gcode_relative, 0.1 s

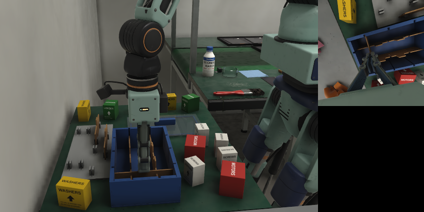R 501 243 834, 0 0 -100, 1 -100 0, 2. Camera 530 822 1217, -10 -92 -39, -99 11 0

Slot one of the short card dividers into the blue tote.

G91 G1 X-0.1 Y-0.4 Z-2.1 A0.0 B0.0 C0.0 S0.0
